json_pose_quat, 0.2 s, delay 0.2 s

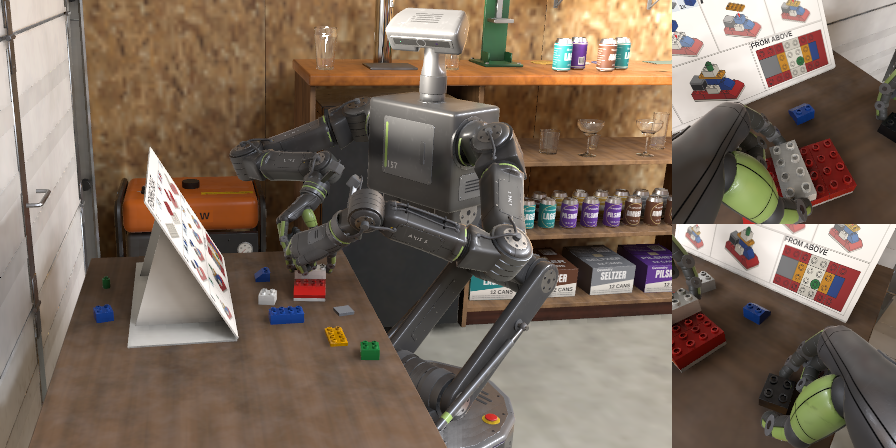R 396 -35 761, 15 46 -88, 96 -29 1, 24, tips 15 18 124, 15 72 125, 6 43 74, -10 41 66, -21 39 59. L 492 111 789, -33 -39 -86, -76 65 -1, 40, tips 16 -8 124, 15 -82 125, 6 -45 63, -10 -43 56, -22 -42 51. Base. Camera 1483 1305 1382, -63 -71 -31, -75 66 2
{"right": {"position": [0.396, -0.035, 0.761], "rotation": [0.145, -0.778, -0.576, -0.202], "gripper": 0.024, "thumb": [0.015, 0.018, 0.124], "index": [0.015, 0.072, 0.125], "middle": [0.006, 0.043, 0.074], "ring": [-0.010, 0.041, 0.066], "little": [-0.021, 0.039, 0.059]}, "left": {"position": [0.492, 0.111, 0.789], "rotation": [0.239, 0.403, -0.876, 0.114], "gripper": 0.040, "thumb": [0.016, -0.008, 0.124], "index": [0.015, -0.082, 0.125], "middle": [0.006, -0.045, 0.063], "ring": [-0.010, -0.043, 0.056], "little": [-0.022, -0.042, 0.051]}, "base": [0.000, 0.000, 0.000]}

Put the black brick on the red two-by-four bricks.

{"right": {"gripper": 0.015, "thumb": [0.015, 0.025, 0.124], "index": [0.015, 0.067, 0.125], "ring": [-0.010, 0.040, 0.066]}, "left": {"position": [0.492, 0.111, 0.786], "rotation": [0.238, 0.404, -0.876, 0.114], "gripper": 0.025, "thumb": [0.016, -0.024, 0.123], "index": [0.016, -0.067, 0.123], "ring": [-0.011, -0.043, 0.056], "little": [-0.022, -0.042, 0.050]}}
